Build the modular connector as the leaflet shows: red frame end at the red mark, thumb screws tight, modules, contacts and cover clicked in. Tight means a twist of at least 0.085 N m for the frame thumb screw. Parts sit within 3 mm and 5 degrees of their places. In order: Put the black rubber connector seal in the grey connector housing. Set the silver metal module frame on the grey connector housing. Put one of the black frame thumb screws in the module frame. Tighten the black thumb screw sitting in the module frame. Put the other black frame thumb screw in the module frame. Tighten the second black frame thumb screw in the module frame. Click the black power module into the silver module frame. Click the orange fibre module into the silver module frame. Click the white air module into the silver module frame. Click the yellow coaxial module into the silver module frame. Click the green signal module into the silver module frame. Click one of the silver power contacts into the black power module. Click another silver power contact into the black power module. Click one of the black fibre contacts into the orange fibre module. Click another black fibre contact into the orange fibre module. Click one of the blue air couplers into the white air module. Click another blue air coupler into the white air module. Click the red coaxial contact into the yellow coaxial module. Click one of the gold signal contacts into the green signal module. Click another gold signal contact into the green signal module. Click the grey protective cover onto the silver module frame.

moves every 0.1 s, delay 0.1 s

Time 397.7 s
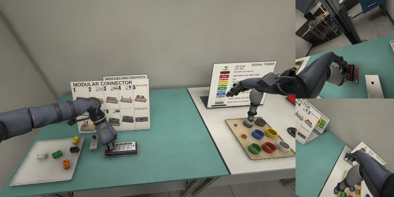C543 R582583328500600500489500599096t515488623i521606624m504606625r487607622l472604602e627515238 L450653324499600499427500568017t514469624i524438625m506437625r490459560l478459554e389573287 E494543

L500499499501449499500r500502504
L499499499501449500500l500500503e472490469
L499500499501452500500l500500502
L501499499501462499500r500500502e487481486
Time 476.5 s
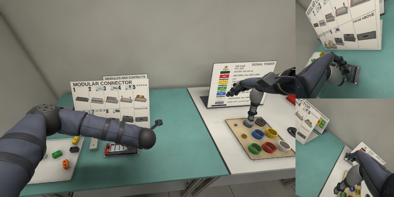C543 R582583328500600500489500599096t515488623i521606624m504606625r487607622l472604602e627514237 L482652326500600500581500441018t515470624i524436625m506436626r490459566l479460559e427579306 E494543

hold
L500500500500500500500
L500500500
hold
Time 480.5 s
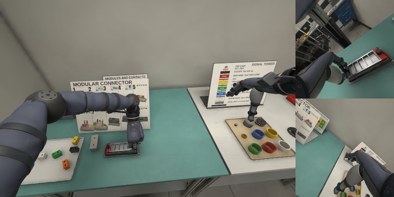C543 R582583328500600500489500599096t515488623i521606624m504606625r487607622l472604602e627515237 L482653327501600500504500600004t514462623i523445624m505442625r490457556l478458551e434567309 E494543

L502499500500538501500
L502499500500523501500
L502499500500509500500
hold
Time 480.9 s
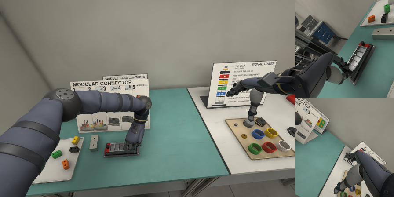C543 R582583328500600500489500599096t515488623i521606624m504606625r487607622l472604602e627515238 L482653327500600500540501592004t514462623i523445624m505442625r490457556l478458551e441566310 E494543

hold
hold
L501499499e504493501
Le508485501
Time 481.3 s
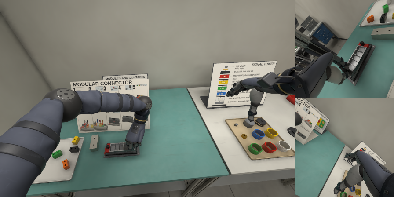C543 R582583328500600500489500599096t515488623i521606624m504606625r487607622l472604602e627515238 L482653327500600500540500592004t514462623i523445624m505442625r490457556l478458551e442565310 E494543

Le512482501
Lt498482493i499507497m500511495e514483501
Lt499491497i499504499m500506498
L501499500500499500500t500501500i499500500m500501500
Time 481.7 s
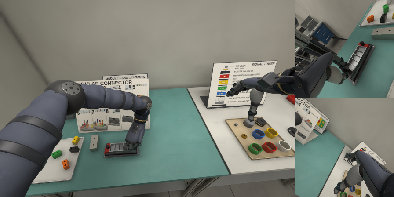C543 R582582328500600500489500599096t515488623i521606624m504606625r487607622l472604602e627515237 L482652327500600500540500592004t515463623i523444624m505442625r490457556l478458551e446558310 E494543

L501499500500496500500t500502500i500498500m500498500
L501499500501493500500t500503500i500497500m500497500e493503500
L501500499501482500500t500503500i500497500m500497500e479511499
L500500499500465500500
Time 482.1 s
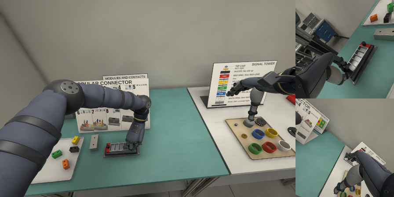C543 R582583328500600500489500599096t515488623i521606624m504606625r487607622l472604602e627515238 L482652327500600500527500596012t515466623i523440625m505439625r490457556l478458551e442561310 E494543

L498500500500453499500
L498500501500449499500
L499500500500449500500i500500499m500500499
L500500499500449500500
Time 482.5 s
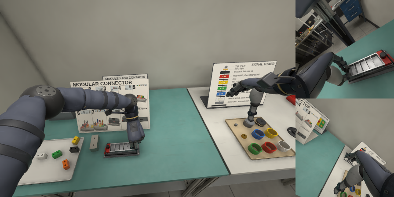C543 R582583328500600500489500599096t515488623i521606624m504606625r487607622l472604602e627515238 L482653327499600500456499590013t515467623i523439624m505438625r490457556l478458551e426562308 E494543

L500499499500449499500
L499499500500449499500i500501500
L499499500500449499500t500502501i500499501m500499501r500502503l500500502
L499500499501449500500
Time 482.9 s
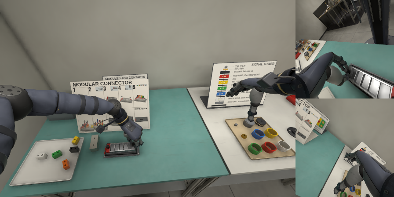C543 R582583328500600500489500599096t515488623i521606624m504606625r487607622l472604602e627515238 L482653327499600500410500544013t515467623i523439624m505438625r490458556l478458551e413559304 E494543

L499500499501459500500t500501500m501499500l500500502
L499500499500477499500t500501500i500499501m501499500r500502503l501503503
L500500500500490499500i500498500r500500506l500501503
L500500500500494500500r500500505l500500503
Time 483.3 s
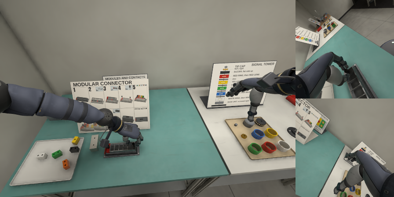C543 R582583328500600500489500599096t515488623i521606624m504606625r487607622l472604602e627515238 L482653327500600500400500494017t514469624i523437625m506437625r490461562l478460555e407550301 E494543

L499500500500494500500i501499500l500500503
L500500500501494500500r500500502
L500500499500494500500t501501500
L500500499500494500500l501500501
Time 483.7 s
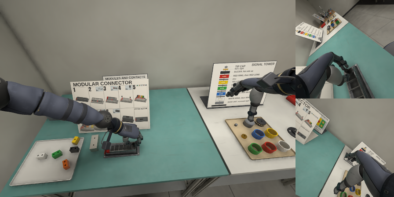C543 R582583328500600500489500599096t515488623i521606624m504606625r487607622l472604602e627515238 L482653327500600500401500486018t514469624i524436625m506436625r490460565l478460558e408548301 E494543

L500500500500493500500r500500501
L500500500500493500500l500501501
L500500500500494501500l500501501
L500500500500494500500
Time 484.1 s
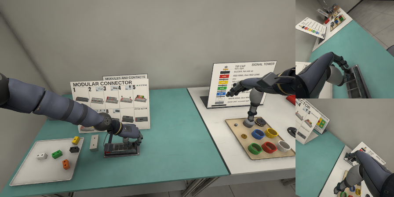C543 R582583328500600500489500599096t515488623i521606624m504606625r487607622l472604602e627515238 L482653327500600500403500476019t515470624i524436625m506436625r490460566l478461559e410545302 E494543

L500500499500494500500
L501499499500493500500
L501498501501493499500
L500500500500492500500e498500499
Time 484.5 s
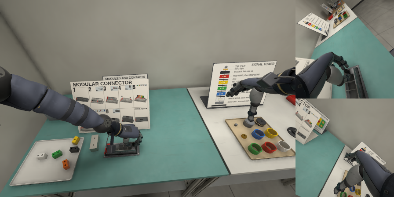C543 R582583328500600500489500599096t515488623i521606624m504606625r487607622l472604602e627515238 L482652327500600500406500467019t515470624i524436625m506436625r490460566l479461559e413542303 E494543

L499501500500477501500
L500501499500459501500e486516497
L498501498499448501500e478536495
L498501497499448500500t500499500e477553494
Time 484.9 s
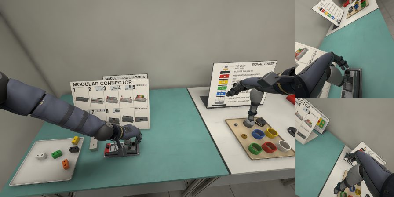C543 R582583328500600500489500599096t515488623i521606624m504606625r487607622l472604602e627515238 L482652327500600500434500425020t515471624i524436625m506436625r490460566l479461560e408549301 E494543

L499500499500448500500e494554498
L499501500500448500500
L501500501500448500500e528532510
L502500501500448500500
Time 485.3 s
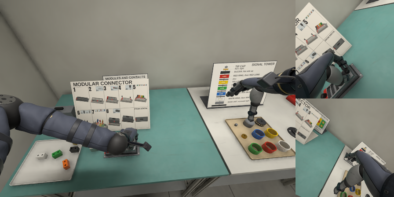C543 R582583328500600500489500599096t515488623i521606624m504606625r487607622l472604602e627515238 L482653326500600499504499400019t515470624i524436625m506436625r490460566l479461560e411567302 E494543

L502499501501448500500e536527509
L501500500501449500500
L501499501501454501500e532519505
L501500501500462501500e527512504
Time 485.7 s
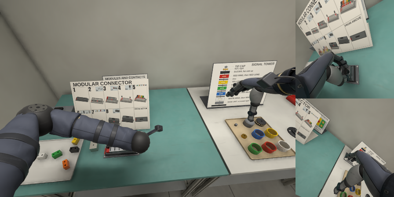C543 R582583328500600500489500599096t515488623i521606624m504606625r487607622l472604602e627515238 L482653326500600499570500428019t515470624i524436625m506436625r490460566l479461560e424578305 E494543

L502499501501476500500
hold
hold
hold
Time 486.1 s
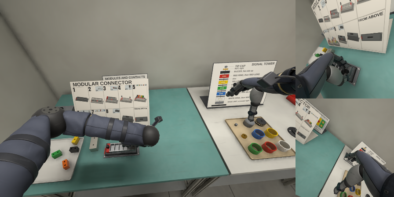C543 R582583328500600500489500599096t515488623i521606624m504606625r487607622l472604602e627515238 L482652326500600500583500444019t515470624i524436625m506436625r490460566l479461560e428580306 E494543

hold
L500501501500501500500t500497500i500503500m500503500
L500501501500502500500t500495500i500504500m500505500
L499500500500505500500i500505500m500505500
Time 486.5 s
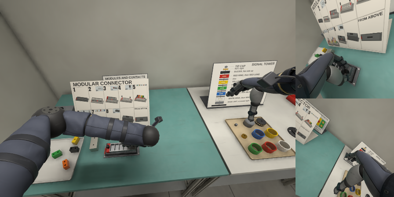C543 R582583328500600500489500599096t515488623i521606624m504606625r487607622l472604602e627515238 L482653327500600500582500443014t515468624i524439625m506439625r490460566l479461560e428580306 E494543

L499500500500511500500t500496500i500504500m500504500
L499500500500526500500t500496499i499501500m500502499r500500499
L499500500500542500500t501485495i498505498m500506497r500500498l500500498e476477499
L499500500500550500500t502476490i498510496m500510495r500500497l501500497
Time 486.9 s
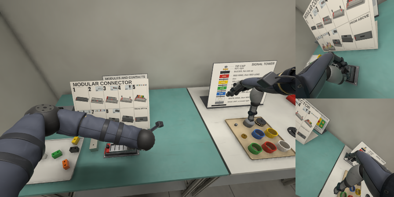C543 R582583328500600500489500599096t515488623i521606624m504606625r487607622l472604602e627515238 L482653327500600500556500417007t516465624i523443625m506443625r490460565l478461559e422575305 E494543

L498500500500551500500m500509495r500500497e467471494
L498499501500551499500t500476490i498509497m499511495r500500497l501499497
L498499501500551499500r500500497e468470489
L498499501500551500500t499478491r500500497l500500498e466479485
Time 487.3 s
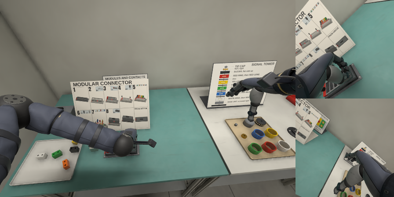C543 R582583328500600500489500599096t515488623i521606624m504606625r487607622l472604602e627515238 L482653326500600500484500401004t518463624i523444625m505444624r490460561l479460555e409563302 E494543

L498499502500551500500t498481492i499508497m500509496r500500497l500500498e467488483
L498500502500551499500t497484493i499507497m500507496l500500498e486477492
L498500502501548499500t497487495i500505498m501506497r500499498l500499498
L499499503501534500500t496489496m500506497r500499498l500499498
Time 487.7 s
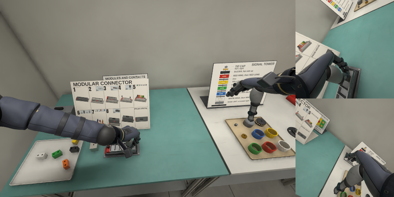C543 R582582328500600500489500599096t515488623i521606624m504606625r487607622l472604602e627515238 L482653326500600500421500438004t518463623i523444625m506443624r490460558l479460553e403553299 E494543

L499499503500518500500
L499499502500510500500r500499499l500499499
L499499502500509500500t496488496m500505498
L499499503500509500500t496487495m500506497r499499499
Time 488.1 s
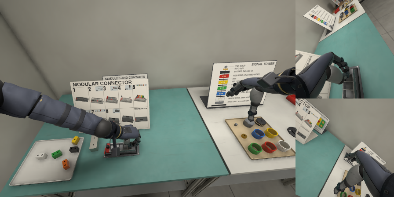C543 R582583328500600500489500599096t515488623i521606624m504606625r487607622l472604602e627515238 L482653326500600500410500457004t517463624i524444625m505443625r490459557l478458551e408546301 E494543

L499499503500508500500
L499499503500508500500
L500499503500508500500t496487495r500498499
L500499503501508499500
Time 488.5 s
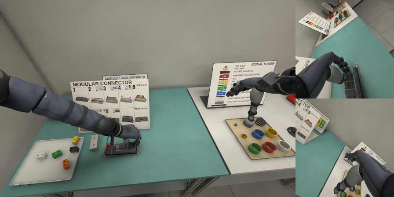C543 R582583328500600500489500599096t515488623i521606624m504606625r487607622l472604602e627515238 L482653326500600500405500469004t517463624i524444625m506443624r490458556l478458551e413542303 E494543

L500499503500508500500t496486495i498506498e503499501
L500499503500509500500
L500499503500516501500
L500499503500531501500t496487495
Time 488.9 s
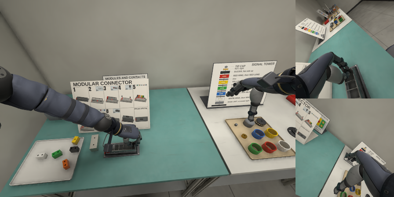C543 R582582328500600500489500599096t515488623i521606624m504606625r487607622l472604602e627515238 L482653326501600500402501481004t516463624i523444625m505443625r490457556l478458551e413542303 E494543

L501499503500545500500e509515506
L501499503500551499500e504531506
L501499503500551500500e506538506
Re499498501 L501499503501551500500e513539506
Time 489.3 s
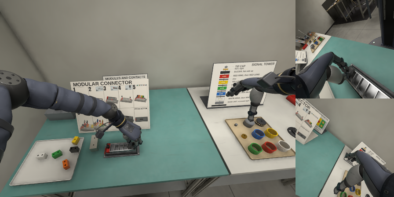C543 R582583328500600500489500599096t515488623i521606624m504606625r487607622l472604602e627514238 L482653326501600500415501553005t516463624i523445625m505443624r490457556l478458551e417554305 E494543

L501499503501551500500e522537507
L501499503500551501500e527532505
Re502504500 L502499502500551501500
L502500502500551500500e539510506
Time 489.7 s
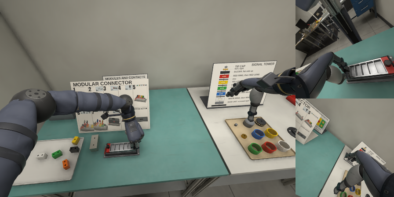C543 R582583328500600500489500599096t515488623i521606624m504606625r487607622l472604602e627515238 L481653327500600500475500597005t515463623i523445625m505442625r490457556l478458551e428566308 E494543

L502499501500549500500e534507504
L502499501500543500500
L502499500500532500500
L501499500501517501500
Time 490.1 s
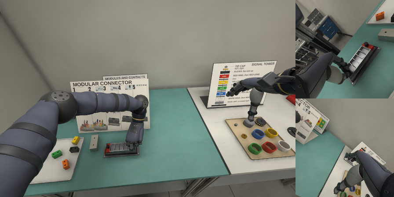C543 R582583328500600500489500599096t515488623i521606624m504606625r487607622l472604602e627515238 L482653327500600499532500595005t514463623i523445625m505442625r490457556l478458551e437568309 E494543

hold
L501499500
hold
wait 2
L501499500
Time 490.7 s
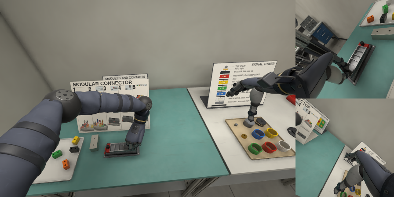C543 R582583328500600500489500599096t515488623i521606624m504606625r487607622l472604602e627515238 L482653327499600500540500592005t514463623i523444625m505442625r490457556l478458551e441567310 E494543

L502499500
hold
L501499500500500499500
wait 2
L502499500e505493501
Le512483502
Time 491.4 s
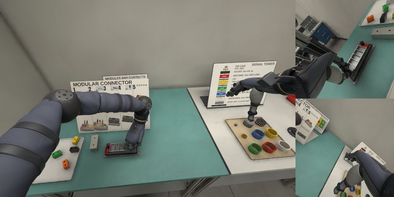C543 R582583328500600500489500599096t515488623i521606624m504606625r487607622l472604602e627515238 L482653327500600500540500592005t514463623i523445625m505442625r490457556l478458551e440567310 E494543

Lt499488496i499507497m500509496e516479502
Le518477501
Le520478499
Le521481499
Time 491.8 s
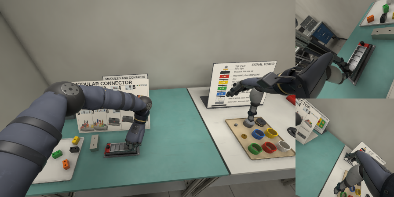C543 R582583328500600500489500599096t515488623i521606624m504606625r487607622l472604602e627515238 L482653327500600500540500592004t515463624i523445624m506442625r490457556l478458551e448557310 E494543

Lt499491497i499505498m500507497e519484498
L501498500500499500500t499496499i499502499m500503499
L501498500500498500500t500501500i500499500m500499500
L501499500500495500500t500502500i500498500m500498500
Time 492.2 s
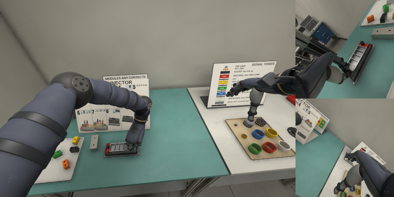C543 R582583328500600500489500599096t515488623i521606624m504606625r487607622l472604602e627515238 L482653327500600500539500592006t515463624i524444625m506441625r490457556l478458551e452553310 E494543

L501499500500490500500t500503500i500497500m500497500e489505501
L501500499500475500500t500504500i500497500m500497500e468515502
L500500499500460500500e449524500
L498500500500451500500e441524496
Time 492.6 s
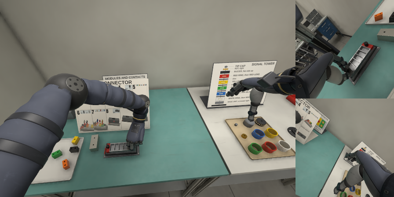C543 R582583328500600500489500599096t515488623i521606624m504606625r487607622l472604602e627515238 L482652327500600500513500599014t515467624i524439625m506437625r490457556l478458551e440559310 E494543

L497501500500449499500i499500499
L498500500500449499500
L500499500500449500500i500499500r500501502l500501501
L501499500500449500500
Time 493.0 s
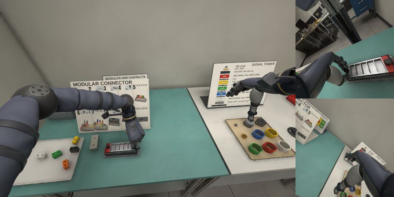C543 R582583328500600500489500599096t515488623i521606624m504606625r487607622l472604602e627515237 L482653327500600500450500586015t515468624i523439624m506437626r490457556l478458551e424562307 E494543

L500499499500449499500l500500501
L499500499500449499500t500501500i500499500r500500502l500500503
L499500499501451500500t500502501i500499501l501501503
L499500499501465500500i500499501r500502506
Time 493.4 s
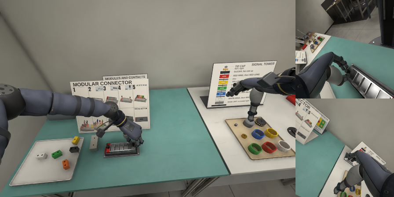C543 R582583328500600500489500599096t515488623i521606624m504606625r487607622l472604602e627515238 L482653327500600500402500519016t515468624i524438625m506437626r490458559l478459554e408553302 E494543

L499499499500482500500m501499500l501502503
L500500500500491500500i500499500r500501505l501502503
L500501500500493500500r500500502
L499501499500493500500r500500502l500500502
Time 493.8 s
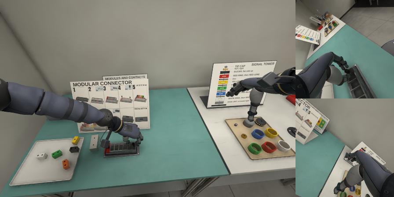C543 R582583328500600500489500599096t515488623i521606624m504606625r487607622l472604602e627515238 L482652327500600500400500491019t514470625i524436626m506436626r490460565l479462557e408548301 E494543

L500500499500493500500
L500499500500493500500
L500500500500493500500l500499501
L500500500500493500500
